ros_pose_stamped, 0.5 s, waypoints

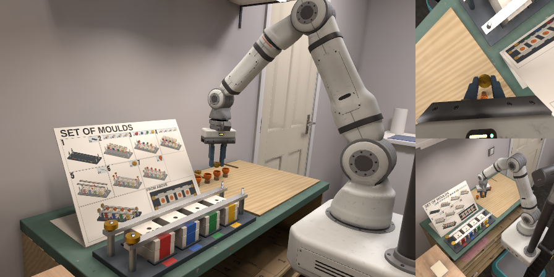R 527 28 1005, 0 0 -100, 50 86 0, 27. Base. Camera -123 848 1286, 64 -75 -18, -75 -66 6
pose: {position: {x: 0.5269, y: 0.0282, z: 1.0049}, orientation: {x: 0.261, y: 0.965, z: -0.001, w: 0.002}}
gripper: {position: 0.0272}
base: {forward: 0.0000, left: 0.0000, turn_left: 0.000}

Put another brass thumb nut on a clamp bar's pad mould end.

pose: {position: {x: 0.4412, y: 0.1003, z: 1.0010}, orientation: {x: 0.025, y: 1.000, z: 0.001, w: 0.000}}
gripper: {position: 0.0212}
base: {forward: -0.0001, left: 0.0000, turn_left: 0.000}
